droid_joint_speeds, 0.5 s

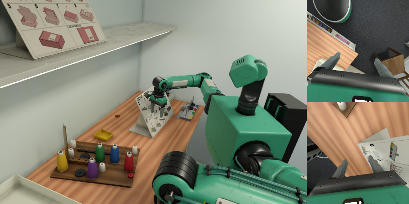R joints 99 99 -94 130 -88 95 -11, 359 -474 196, 0 0 -100, 67 -74 0, 68. L joints 3 116 11 109 119 -94 22, 433 488 385, 0 0 -100, 0 100 0, 110. Torso joints 580. Base. Camera 515 779 881, -9 -90 -43, -99 6 8

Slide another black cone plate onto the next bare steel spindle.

[-0.11, -0.69, 0.06, -0.39, 0.01, -0.07, 0.02, 0.38, 0.01, 0.00, 0.00, 0.00, 0.00, 0.00, 0.00, 0.00, 0.000, 0.000, 0.000, 0.000]
